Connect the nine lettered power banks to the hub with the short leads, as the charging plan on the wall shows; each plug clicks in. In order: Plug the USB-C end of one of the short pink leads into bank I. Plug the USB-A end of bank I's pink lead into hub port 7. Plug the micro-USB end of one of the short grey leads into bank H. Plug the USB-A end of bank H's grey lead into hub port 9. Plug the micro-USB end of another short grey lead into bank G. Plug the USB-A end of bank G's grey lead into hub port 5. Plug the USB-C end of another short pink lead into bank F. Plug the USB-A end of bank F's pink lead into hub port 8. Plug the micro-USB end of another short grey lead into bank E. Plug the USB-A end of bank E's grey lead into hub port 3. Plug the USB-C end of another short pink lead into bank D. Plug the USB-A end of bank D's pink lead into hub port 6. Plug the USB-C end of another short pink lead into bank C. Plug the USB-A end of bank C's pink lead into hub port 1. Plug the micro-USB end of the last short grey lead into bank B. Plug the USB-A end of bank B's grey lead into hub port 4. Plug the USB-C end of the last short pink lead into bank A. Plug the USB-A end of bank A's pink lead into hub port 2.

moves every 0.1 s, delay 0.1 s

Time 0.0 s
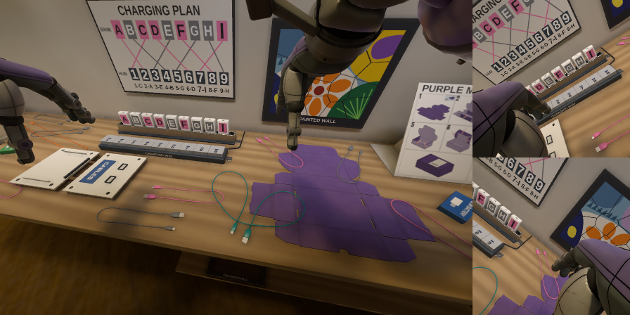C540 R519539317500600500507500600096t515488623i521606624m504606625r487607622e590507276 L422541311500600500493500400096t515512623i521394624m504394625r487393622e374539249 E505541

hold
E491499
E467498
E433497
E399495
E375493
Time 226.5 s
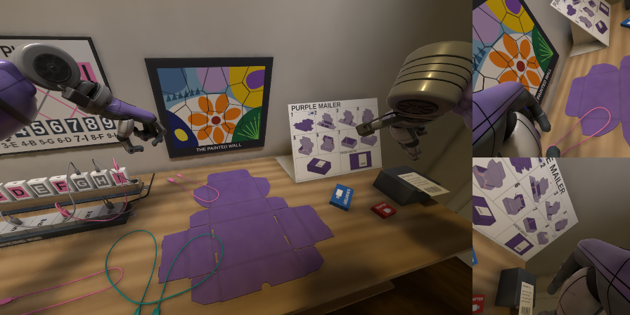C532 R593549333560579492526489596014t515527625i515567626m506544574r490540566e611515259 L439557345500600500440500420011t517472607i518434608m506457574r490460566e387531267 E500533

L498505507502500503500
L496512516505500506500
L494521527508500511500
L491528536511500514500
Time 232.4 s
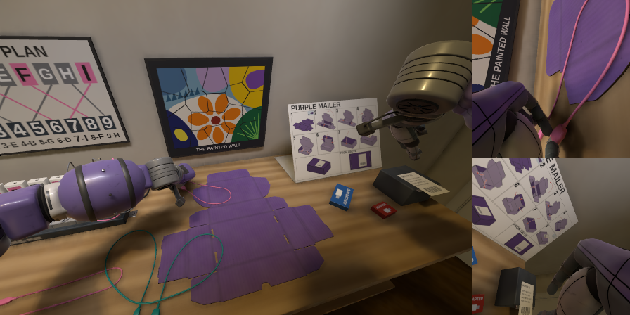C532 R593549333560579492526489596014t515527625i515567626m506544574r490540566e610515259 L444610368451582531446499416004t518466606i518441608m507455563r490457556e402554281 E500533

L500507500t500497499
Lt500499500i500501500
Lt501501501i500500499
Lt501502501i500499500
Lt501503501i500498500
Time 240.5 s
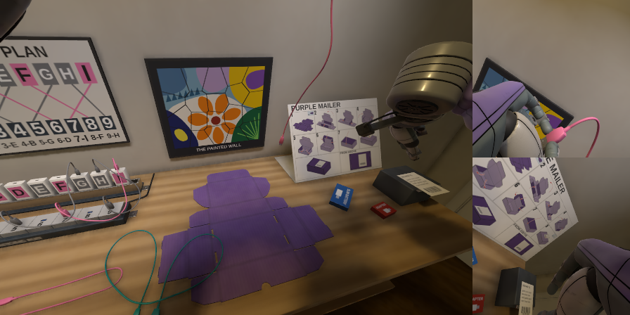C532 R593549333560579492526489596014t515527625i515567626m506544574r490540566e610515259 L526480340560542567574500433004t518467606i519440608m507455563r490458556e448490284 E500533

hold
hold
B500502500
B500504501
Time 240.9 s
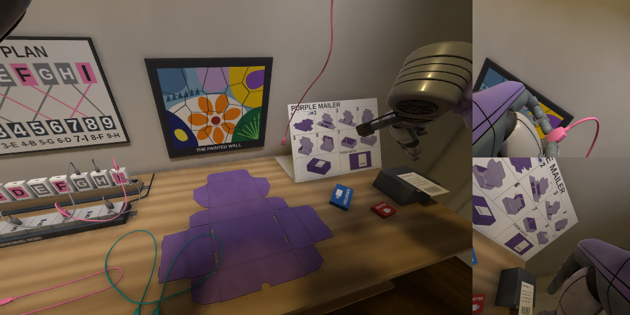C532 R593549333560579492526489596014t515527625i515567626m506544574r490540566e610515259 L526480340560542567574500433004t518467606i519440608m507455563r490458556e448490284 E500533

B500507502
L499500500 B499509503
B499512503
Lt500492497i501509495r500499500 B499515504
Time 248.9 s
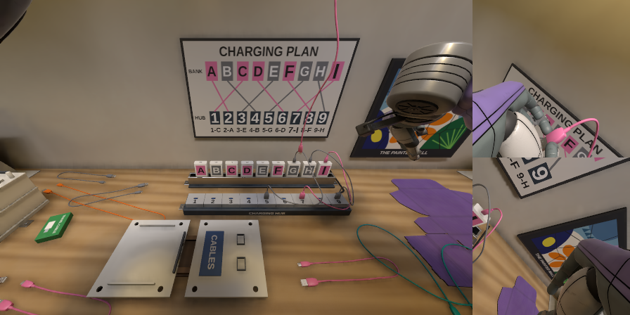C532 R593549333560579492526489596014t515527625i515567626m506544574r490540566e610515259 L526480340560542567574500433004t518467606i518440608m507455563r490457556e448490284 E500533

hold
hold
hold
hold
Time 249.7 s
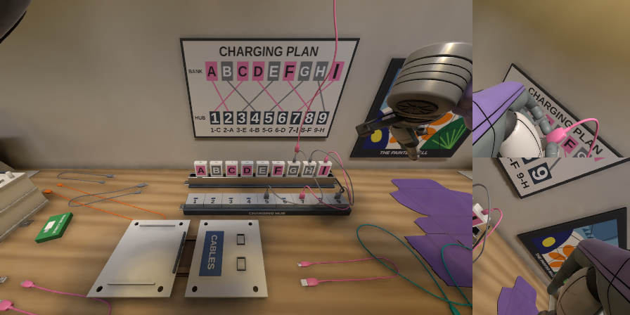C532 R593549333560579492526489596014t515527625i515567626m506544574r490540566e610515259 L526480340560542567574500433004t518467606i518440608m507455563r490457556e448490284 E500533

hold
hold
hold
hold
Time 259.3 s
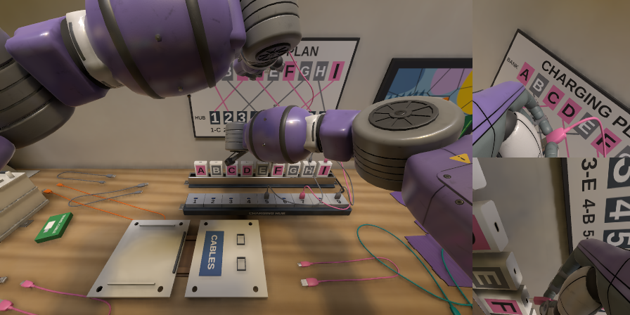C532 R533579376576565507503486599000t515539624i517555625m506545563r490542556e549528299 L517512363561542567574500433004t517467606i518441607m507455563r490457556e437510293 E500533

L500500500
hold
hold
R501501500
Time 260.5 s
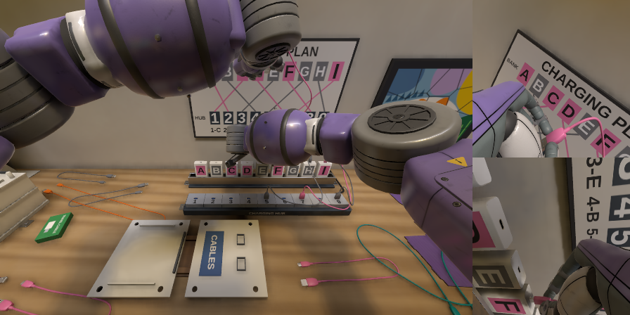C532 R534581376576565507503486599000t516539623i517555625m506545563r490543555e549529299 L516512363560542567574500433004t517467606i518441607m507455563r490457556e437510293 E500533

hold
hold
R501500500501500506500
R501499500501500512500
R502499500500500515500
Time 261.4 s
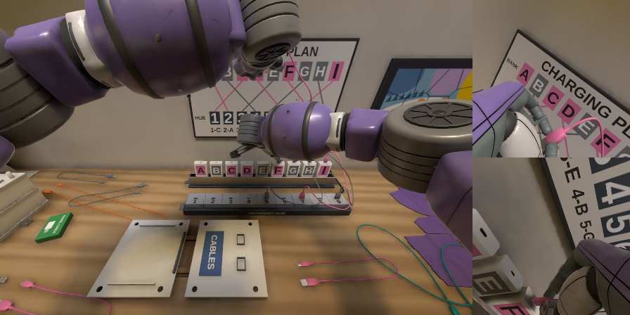C532 R534582376558581507506487599000t515539623i517555625m506545563r490543555e559528298 L516512363561542567574500433004t517467606i518441607m507455563r490457556e437510293 E500533

R502499500500500515500
R501500500500499510500
R500500500
hold
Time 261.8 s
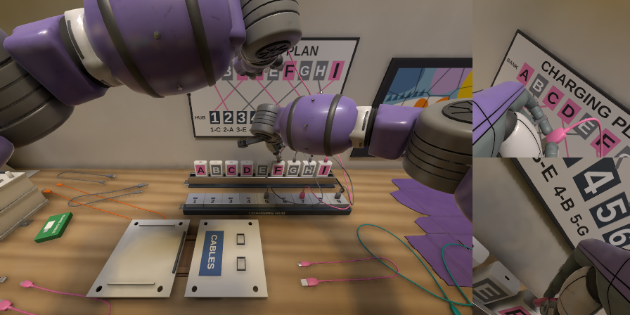C532 R534581376541591507508488599000t515539623i517555625m506545563r490543555e566527296 L516512363561542567574500433004t517467606i518441607m507455563r490457556e437510293 E500533

hold
R500501500500501500500t502517494i503482492m500500501r500500501
R500502500501502500500t503526488i505473486
R499504499504504500500t504528487i505471485
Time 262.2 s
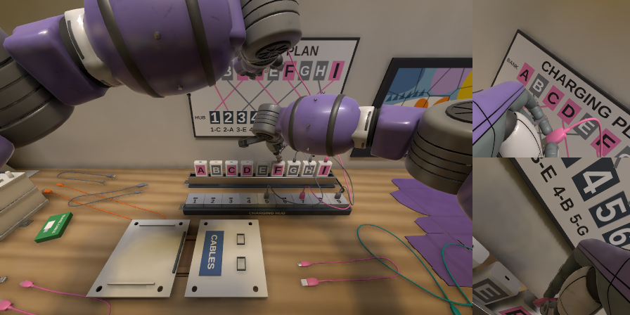C532 R534581376541591507508488599000t515539623i517555625m506545563r490543555e567527296 L516512363560542567574500433004t517467606i518441607m507455563r490457556e437510293 E500533

R499507498506507500500i504471484
R500508498506509500500t505527487m500500499
R500510498505510499500
R500512498505510499500
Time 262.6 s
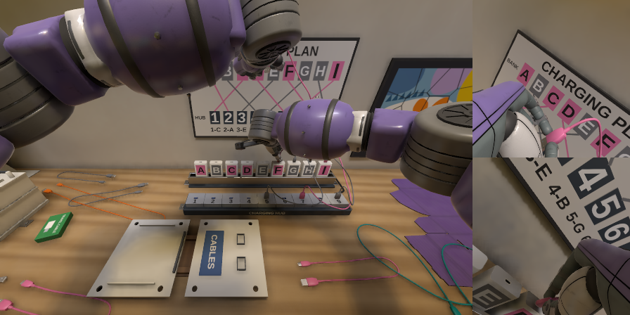C532 R534582376541590510515482597000t513541623i516554625m506545563r490543556e565528296 L516512363560542568574500433004t517467606i518441607m507455563r490457556e437510293 E500533

R500513498504510499500
R500514498504510499500
R500514498503510499500
R501514498503509499500
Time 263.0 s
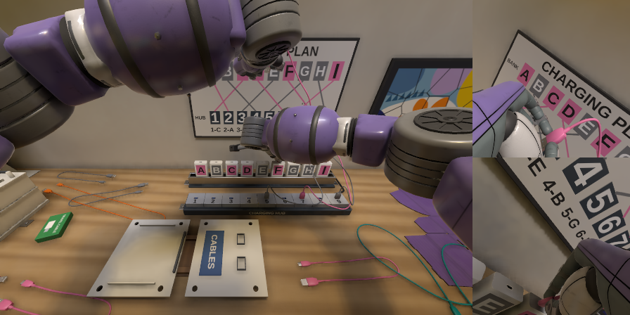C532 R534583376544589512530473591000t509543622i516555625m506545563r490543556e561531298 L516512363560542568574500433004t517467606i518441607m507455563r490457556e437510293 E500533

R501515498502507499500e489505502
R502514498501506499500e492506501
R502513498499502500500e497505501
R503508499495492501500e513499498
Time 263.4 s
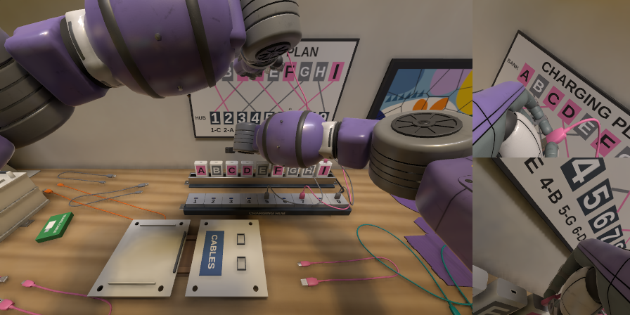C532 R533584376547587513538467587000t508545620i517556626m506545563r490543556e556532299 L516512363560542568574500433004t517467606i518441607m507455563r490457556e437510293 E500533

R504502499492484502500e524494496
R504502500493487501500e519495496
R503503500496494501500
hold
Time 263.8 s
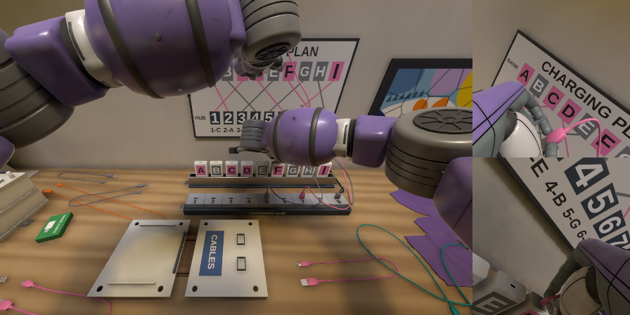C532 R533584375544589513526473593000t509545621i517556626m506545563r490543556e562530297 L516512363560542567574500433004t517467606i518441607m507455563r490457556e437510293 E500533

hold
hold
R501502500498497500500t509519492i505472486r500500499
R501500499496494500500t508515494i504476489
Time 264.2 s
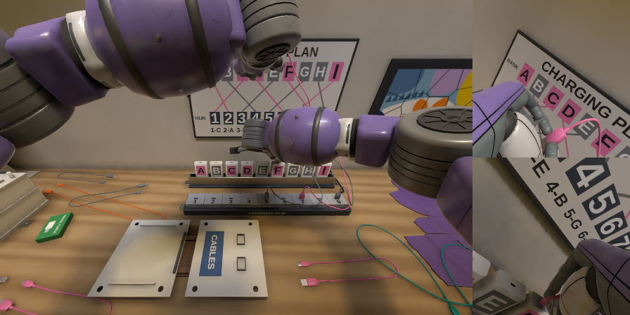C532 R533584375544589513525474593000t509545621i517556626m506545563r490543556e562530297 L516512363560542567574500433004t517467606i518441607m507455563r490457556e437511293 E500533

R501499499t508509497i503482492m500500502r500499502
Rt507498501i501494497m500499505r500497506
Rt506490503i499503500m500497508r500499507
Rt505489503i498504500m500499509r500498509
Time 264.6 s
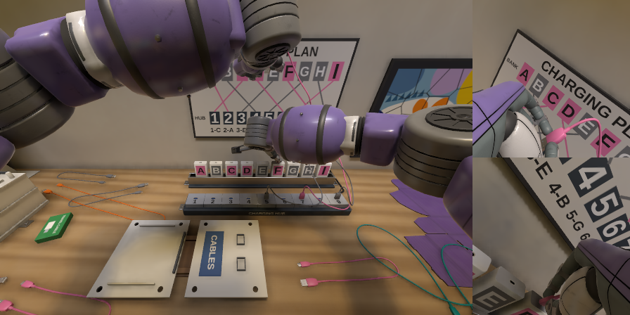C532 R533584375543589513520477595000t511543622i518557626m506545565r490542558e564529297 L516512363560542567574500433004t517467606i518441607m507455563r490457556e437510293 E500533

R500500500t503490502i498504500r500499507
Rt500496500r500499506
Ri499501499m500500502r500500504
R500500500t499499500i499501500
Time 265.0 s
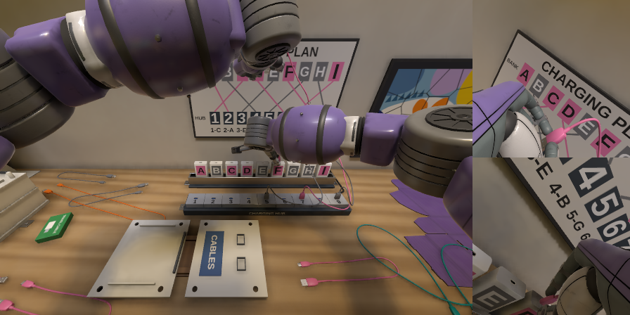C532 R533584375543589512520477595006t516532625i515562626m506544573r490540567e564529297 L516512363560542567574500433004t517467606i518441607m507455563r490457556e437511293 E500533

R499498500t500495500i500505500r500500501
R497495500499499498500t500495500r500500499
R495493500496497492500
R493492501493494485500r500500498
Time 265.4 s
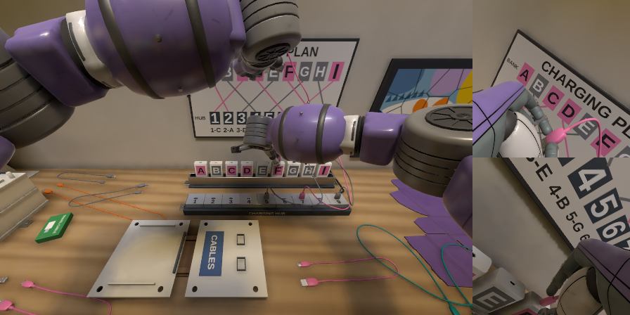C532 R533583375544589512520477595011t515529624i515565626m506544575r490540569e563529297 L516512363560542567574500433004t517467606i518441607m507455563r490457556e437510293 E500533

R492492502491492480500r500500498
R492492502491492479500
R494494501493494482500
R495496501495496487500
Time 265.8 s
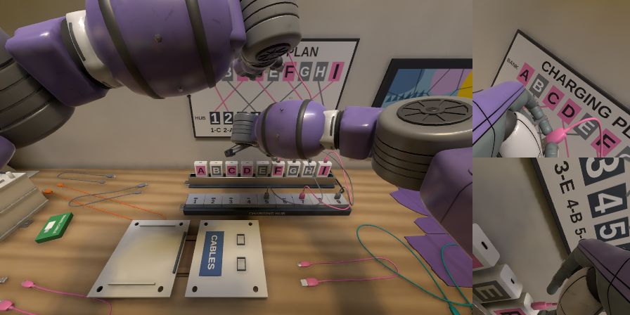C532 R531579375563577508506485599013t515527624i515566626m506544575r490540567e554527298 L516512363560542567574500433004t517467606i518441607m507455563r490457556e437510293 E500533

R498498500497498493500
R499500500
hold
hold
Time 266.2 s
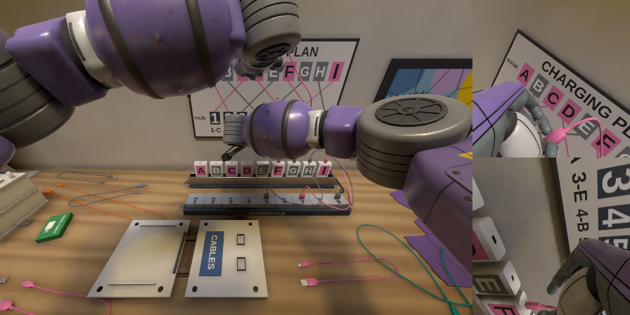C532 R530578375572569507500490599013t515527624i515566626m506544575r490540566e550527299 L516512363560542567574500433004t517467606i518441607m507455563r490457556e437510293 E500533

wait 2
R498495495e501492499
R497489488
R497482476
R500477465500499500500 Lt500494498i502508495
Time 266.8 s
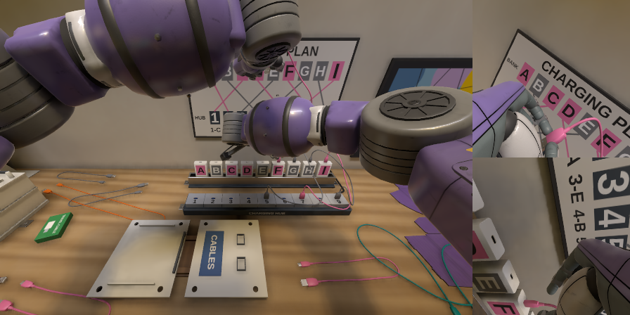C532 R529576373572569507500489599013t515527624i515566626m506544575r490540566e550524298 L516512363560542567574500433004t517467606i518441607m507455563r490457556e437510293 E500533

R511477459500496500500
R523479458500493500500e548474483
R538483459499490500500
R547486461499487500500
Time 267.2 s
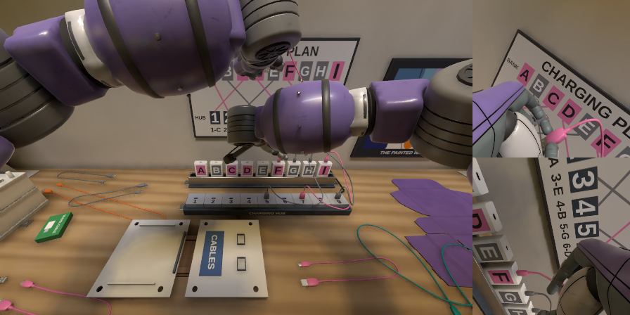C532 R533567358571569512494489599013t515527624i515566626m506544575r490540566e565515294 L516512363561542567574500433004t517467606i519441607m507455563r490457556e437510293 E500533

R552488460499485500500
R552488461499485501500
R544488465498484503500
R533488471497483507500e559519441
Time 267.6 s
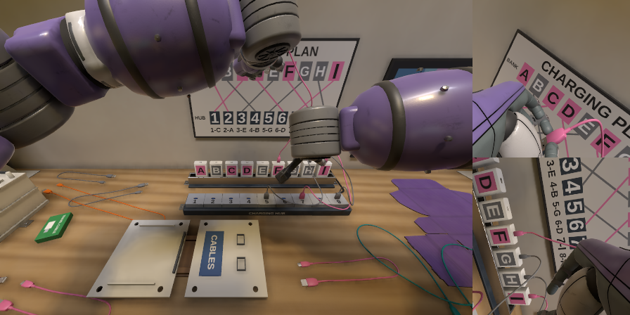C532 R552562343567569526474489596013t515527624i515566626m506544575r490540566e594512277 L516512363561542567574500433004t517467607i519441607m507455563r490457556e437510293 E500533

R519488479496482512500e547527446
R508488485494481516500e535525452
R502487489493479519500
R500487490493479520500
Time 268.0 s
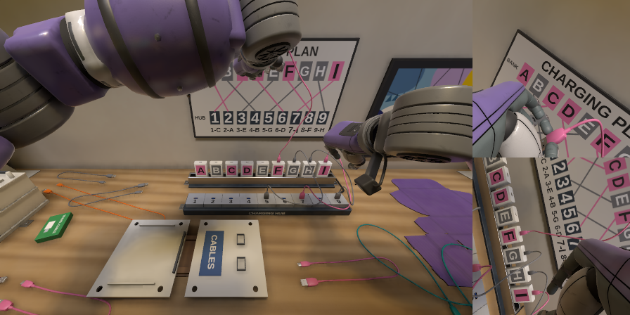C532 R561557333547580537452488587013t515527624i515566626m506544575r490540566e614521255 L516512363561542567574500433004t517467607i519441607m507455563r490457556e437510293 E500533

R500487490493479521500
R500487491493479521500 L500501499
R501487492493479520500 L502508495498504499500
R501488492493479521500 L505516490495509498500
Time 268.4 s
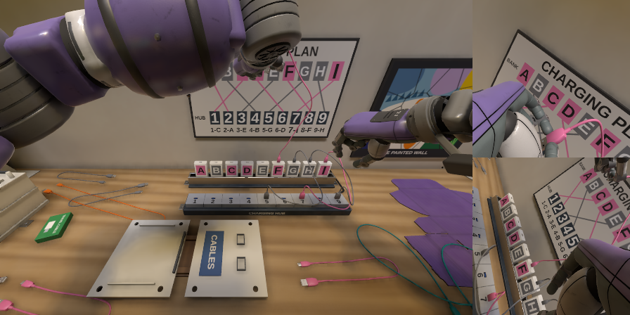C532 R559552329512592537433480571013t515527624i515566626m506544575r490540566e620527242 L516512363561542567574500433004t517467607i519441607m507455563r490457556e437510293 E500533

R500489493494479520500 L509528483492516497500e480516501
R499490493494480520500 L512537476490521497500e474521500
R499491495495484516500 L514544472488524496500e474526500
R499494497496488512500 L514545471488525496500e476530500
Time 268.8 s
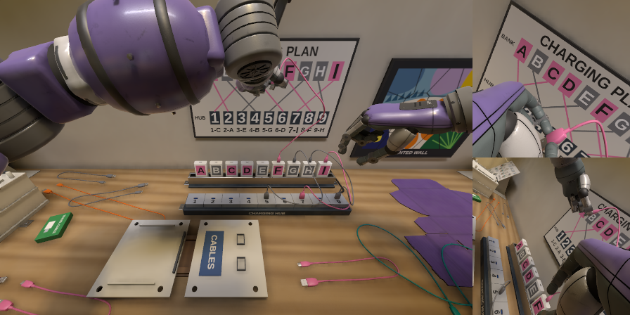C532 R558548325477593527422466552013t515527624i515566626m506544575r490540566e621530238 L520523355574546550560491420004t517467607i519441607m507455563r490457556e430516294 E500533

R497497498e499501505 L515544472488526496500e479531498
R493499500499498502500 L515544472488526496500e482531498
R487501500 L516545472488525496500e489530499
R483500500 L516545472488525495500e491528498
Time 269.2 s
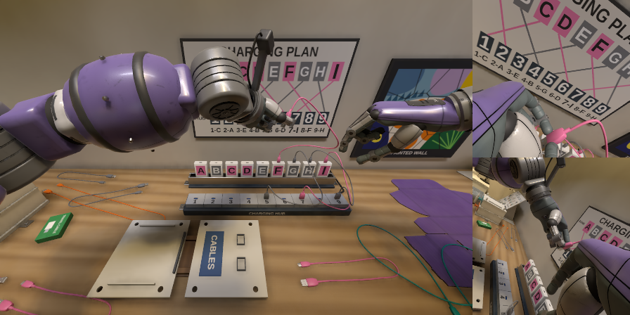C532 R556546324465591521421459545013t515527624i515566626m506544575r490540566e621530240 L527541343588546514528474408004t517467607i519441607m507455563r490457556e422529293 E500533

R482500500 L516545473488525495500
R481500500 L516542474488524496500
R481501500 L513535479490519497500
R482500500 L510525485493514498500
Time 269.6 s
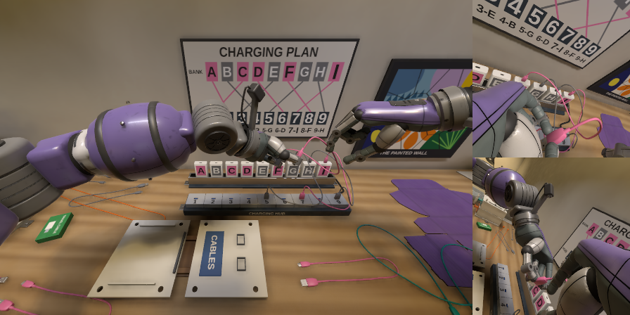C532 R549546324465591521421459545013t515527624i515566626m506544575r490540566e620529243 L534559330588540475494457410004t517467607i519441607m507455563r490457556e420540293 E500533

R486500500 L504512493497507499500t501493497
R489500500 L502505497
hold
hold
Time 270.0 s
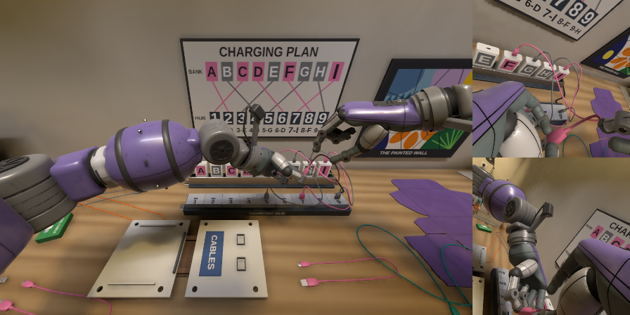C532 R542547324465591521421459545013t515527624i515566626m506544575r490540566e619528245 L536565325585536462482452414004t517467606i519441607m507455563r490457556e422546293 E500533

L500500500
hold
hold
R497505501t500501500i500497499
R495511503499501499500t500506499i500493498m500500498r500500498
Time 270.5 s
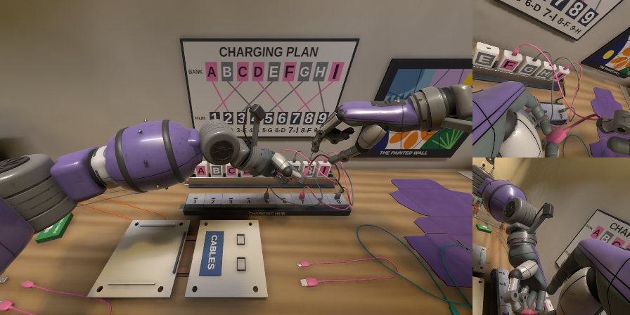C532 R542547324465591521421459545013t515527624i515566626m506544575r490540566e619528246 L536565325585536462482452414004t518467606i519441607m507455563r490457556e422546293 E500533

R492519505499501498500t500501500i500498500m500500499r500500499
R490523505500501498500t500505499i500496499m500500498r500500498
R490523505500501498500t500498501i500504501m500500501r500500501
R492520504
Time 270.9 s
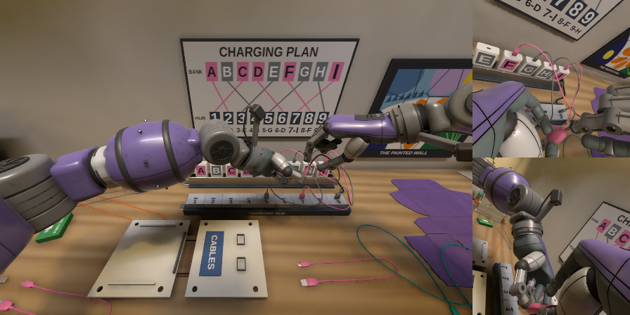C532 R539555326467592520420461546007t515531624i516562624m506543573r490540565e619529248 L536565325585536462482452414004t518467606i519441607m507455563r490457556e422546293 E500533

R495514503
R497509502
R498505501i499500500
hold
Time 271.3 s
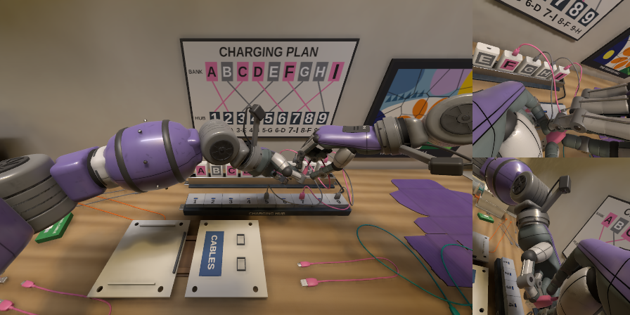C532 R537560327468592520420462547011t515529625i516565625m506544574r490540566e618530250 L536565325585536462482452414004t518467606i519441607m507455563r490457556e422546293 E500533

hold
hold
hold
hold
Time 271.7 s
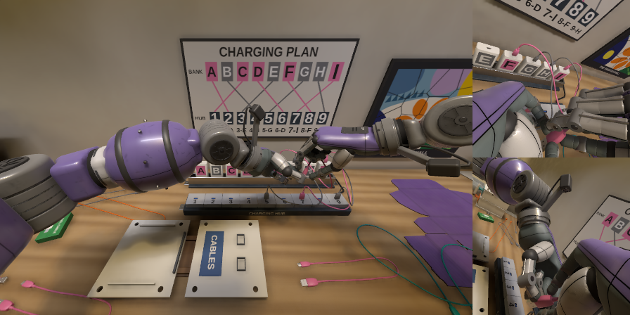C532 R537560327468592520420462547011t515528625i515565625m506543574r490540566e618530250 L536565325585536462482452414004t518467606i519441607m507455563r490457556e422546293 E500533

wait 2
R499499500499500497500t500502500i500499500
R498499501498500495500t500504500i500498500
R498499501498500496500t500506500i501496500
Rt500506500i501495500
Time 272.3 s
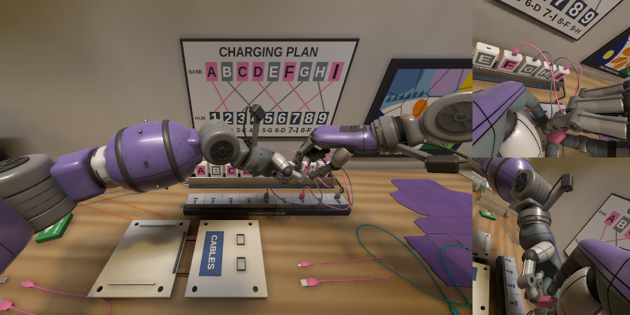C532 R536560327471594519419465547009t515530625i515565625m506543574r490540566e617529251 L536565325585536462482452414004t518467606i519441607m507455563r490457556e422546293 E500533

Rt500505500
Rt500505500i500496500
Rt500505499i500496500
Rt500500499i500496500
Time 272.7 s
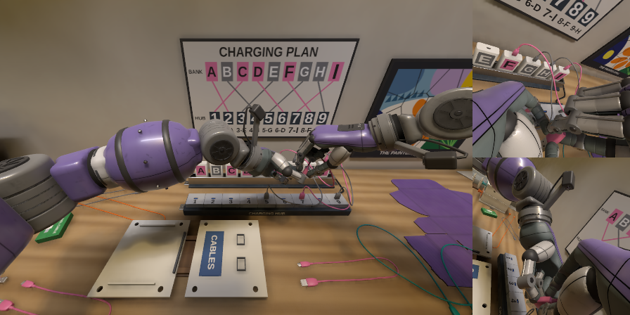C532 R536560327472594518419467548001t515536625i516560625m506543574r490540566e617529252 L536565325585536462482452414004t518467606i519441607m507455563r490457556e422546293 E500533

Ri500495500
Rt500503499i500498499
Rt501508498i501495498m500500499r500500499
Rt501513497i502492496m500500497r500500497
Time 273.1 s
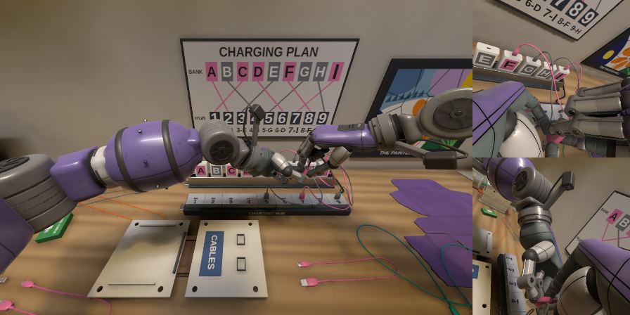C532 R536560327472594518419467548000t515535624i516556626m506543574r490540566e617529252 L536565325585536462482452414004t518467606i519441607m507455563r490457556e422546293 E500533

hold
Rm500500497r500500497 Lt501495498i500506497
R500500500m500500497r500500497 Lt500498499i500502499
Rm500500497 Lt500501500i500499500
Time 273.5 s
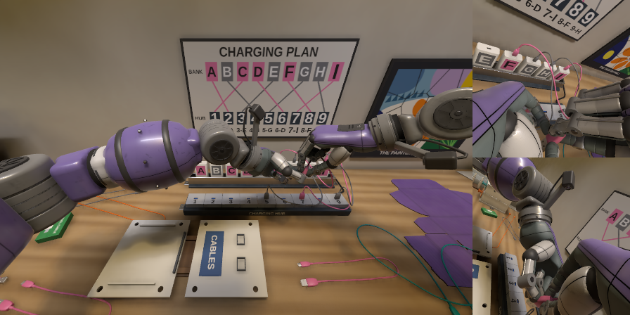C532 R536560327472594518419467548000t515538624i517556625m506544571r490540563e617529252 L536565325585536462482452414004t518467606i519441607m507455563r490457556e422546293 E500533

Rm500500497r500500497
Lt500502500i500498500
Rm500500497r500501497 Lt500503500i500497500
Lt500506500i500493500m500501502r500501502
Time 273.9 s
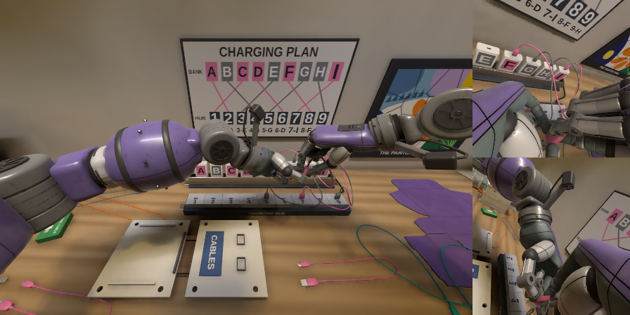C532 R537560327472594518419467548000t515538624i517556625m506544568r490540559e617529252 L536565325585536462482452414007t518469606i519439607m507455563r490457556e422546293 E500533

Lt499506500i499494500m500501505r500501505
Rm500500497r500501498 Lt499504500m500502507r500503506
Lm500501507r500502506
L499500500m500500506r500501505
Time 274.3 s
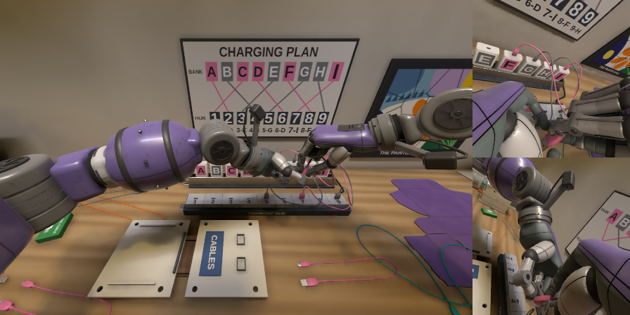C532 R536560327472594518419467548000t515539624i517557625m506544564r490542557e617529252 L536565325585536462482452414015t517475606i518433607m507457569r490459561e422546293 E500533

Rm500501499r499502499 L495502500t500499500r500500504
L489503501m499500503
L479502504
R501500500 L469498507
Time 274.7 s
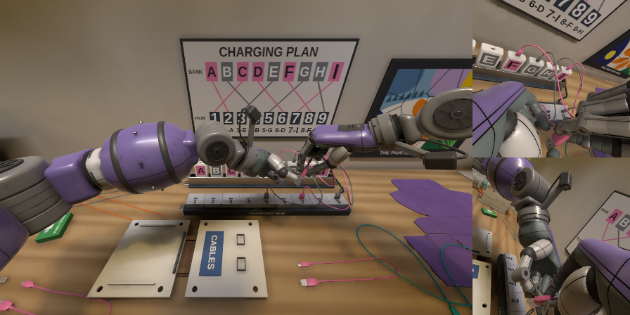C532 R536560327472594518419467548000t515539624i517557625m506545563r489544555e617529252 L533566325585536462482452414015t517474606i518432607m506457574r490460566e420546292 E500533

R506497500 L459492509501500503500e473491488
R512494500500501499500 L453486508502499508500
R519492502500504497500 L447483501505497516500
R522494504501509495500 L442483493507495523500
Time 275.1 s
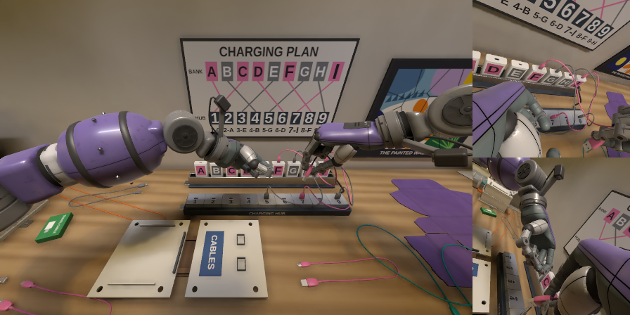C532 R540558327473595519419467549000t515539624i517557625m506545563r489544555e618529251 L516563329583543464487453413015t517474606i518432607m506457574r490460566e409543287 E500533

R519499508501516491500e502492492 L440484489508494527500
R515504510501521487500 L440485487508494529500e477463480
R511506513502524485500 L441486487508494530500e482466480
R511507514503526485500 L440485487508494531500e485468480
